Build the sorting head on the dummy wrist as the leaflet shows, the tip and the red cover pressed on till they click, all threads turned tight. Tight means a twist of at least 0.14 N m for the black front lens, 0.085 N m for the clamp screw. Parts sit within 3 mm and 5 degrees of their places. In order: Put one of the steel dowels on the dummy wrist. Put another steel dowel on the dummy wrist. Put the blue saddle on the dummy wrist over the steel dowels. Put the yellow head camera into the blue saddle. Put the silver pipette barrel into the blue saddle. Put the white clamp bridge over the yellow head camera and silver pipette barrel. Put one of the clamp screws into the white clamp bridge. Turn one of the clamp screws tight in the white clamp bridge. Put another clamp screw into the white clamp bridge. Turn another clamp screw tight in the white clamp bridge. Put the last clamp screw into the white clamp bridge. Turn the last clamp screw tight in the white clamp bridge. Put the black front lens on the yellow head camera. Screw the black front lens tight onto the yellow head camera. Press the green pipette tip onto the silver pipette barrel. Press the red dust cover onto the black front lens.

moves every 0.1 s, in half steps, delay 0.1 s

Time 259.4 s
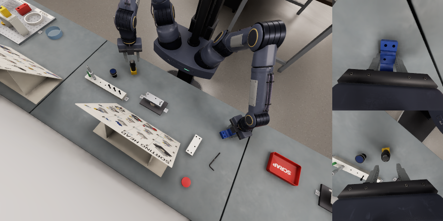C567 R469668396500600499598500518050e485571464 L610699305500600500534500406040e597589363

R496502510501498501500
hold
hold
hold
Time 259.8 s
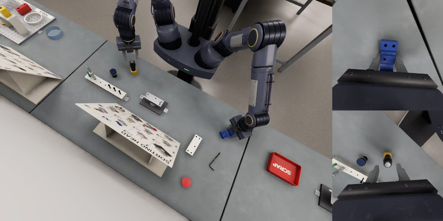C567 R468669398500600500598500520050e485571464 L610699305500600500533500406040e597589363

hold
hold
R501500501
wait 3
L500482503
L497464506
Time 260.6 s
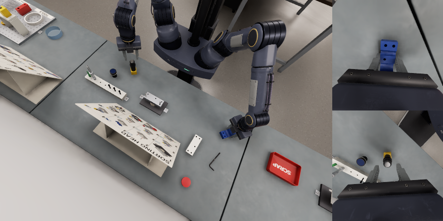C567 R468669398500600500598500520050e485571464 L610698305500600501534500406040e597588363

L482446521500506500500
L462436538500512500500
L435440557500518500500
L416452568500522500500
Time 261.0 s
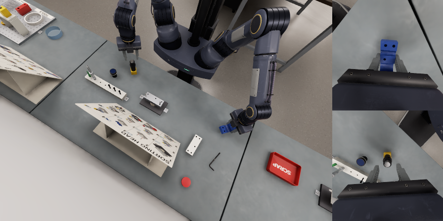C567 R468669398500600500598500520050e485571464 L602686312500600500526500403040e597580374

L400462573500526500500
L396468569500528500500
L390472566501528501500
L389474562501528501500
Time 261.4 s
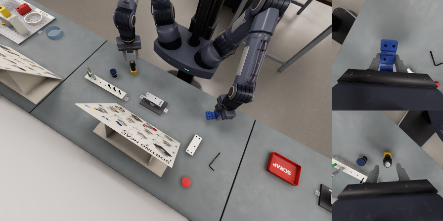C567 R468669398500600500598500520050e485571464 L580679326500600500506500400040e596573387

L386474556500528500500
L386476550500526500500
L379476546500528500500
L379478540500528500500
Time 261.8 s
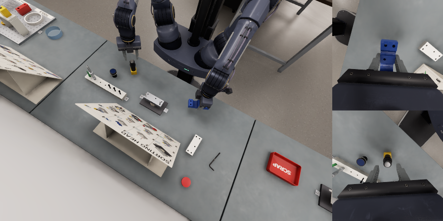C567 R468669398500600500598500520050e485571464 L554674336501600500486500401040e589572391

L377480536501528501500
L379480532501526501500
L380482525499526501500
L377484522499526501500
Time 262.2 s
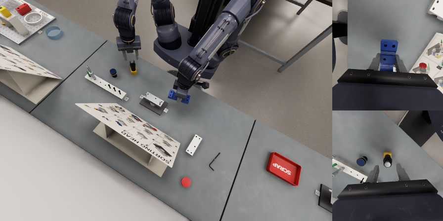C567 R468669398500600500598500520050e485571464 L528670343501600500466500406040e576574392

L384490515500524500500
L393494509501522501500
L422506505500516503500
L448516502499510501500
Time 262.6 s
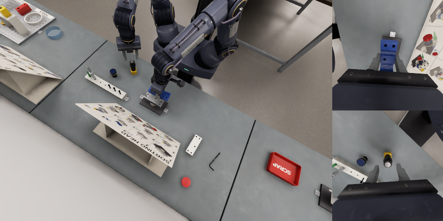C567 R468669398500600500598500520050e485571464 L505670345501600500452500412040e562581390

L477516500
L494512500
L503506500
L506504500
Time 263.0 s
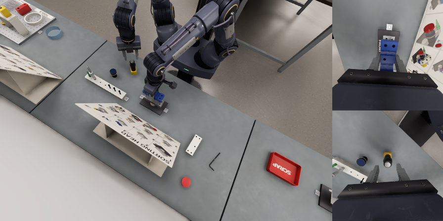C567 R468669398500600500598500520050e485571464 L502673345500600499450500413040e559583389

L503502500
hold
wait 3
L504496501
L506496500
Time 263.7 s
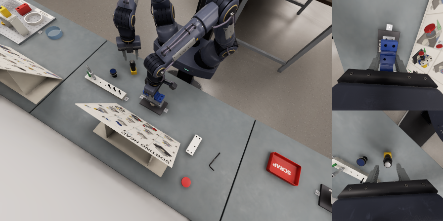C567 R468669398500600500598500520050e485571464 L502674344500600499451500413040e559583389

hold
hold
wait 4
L501500501
L503504500501502501500
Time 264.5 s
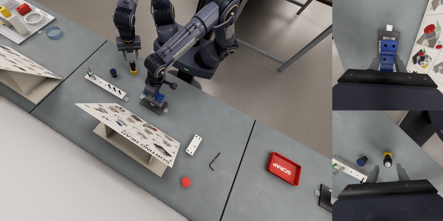C567 R468669398500600500598500520050e485571464 L502674344500600499451500413040e559583389

L503506500
L503508500
L501508501
L503510503
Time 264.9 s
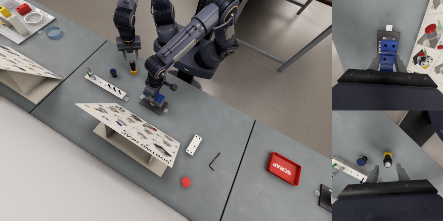C567 R468669398500600500598500520050e485571464 L503676344500600500450500414040e558584388

L503510503
L501508501
L503508500
L503508500
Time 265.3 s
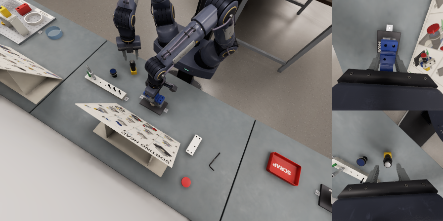C567 R468669398500600500598500520050e485571464 L502678344500600500450500414040e558584388

L501508501
L501508501
L501510501
L503508500
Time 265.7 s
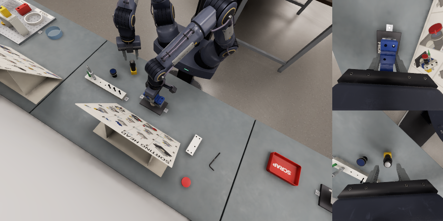C567 R468669398500600500598500520050e485571464 L503681344500600500450500414040e557585387

L503508500
L501508501
L501510501
L501510501
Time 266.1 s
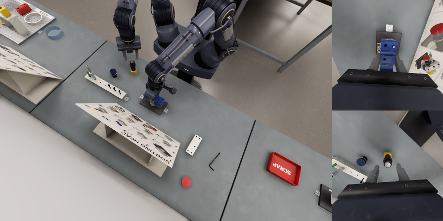C567 R468669398500600500598500520050e485571464 L502683344500600500450500414040e556586387

L504506501
hold
hold
L501500501
L501500501500500500514
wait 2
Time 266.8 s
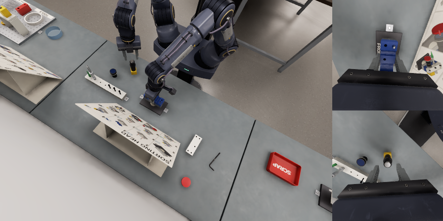C567 R468669398500600500598500520050e485571464 L503684344500600500450500414040e556586387

hold
L504498501
hold
R501500501 L501494501
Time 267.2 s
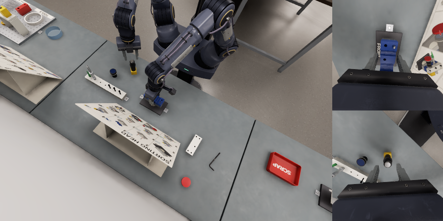C567 R468669398500600500598500520050e485571464 L503684344500600500450500414054e556586387

R501510501500502500500 L501482501
R501522501501504499500 L503466500
R504534501 L507456496500504500500
R503542500 L513454487500510500508
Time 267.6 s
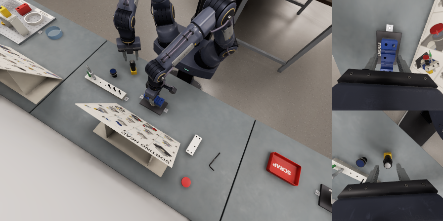C567 R468672398501600500598499518050e485571461 L503679344500600500449500414054e558584388

R501538501 L532464464500528500500
R501530501500500500460 L553482440500546500500
R503514500500500500460 L570498417500564500500
R503504500499500501460 L580508408500574500500
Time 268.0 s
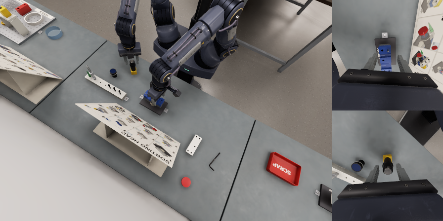C567 R468680398501600501598499518050e484572457 L511674335500600500429500429062e566584381

L583514405500578500500
R503498503500500500463 L587520403500582500500
L584524403500582500500
L581528406500582500500
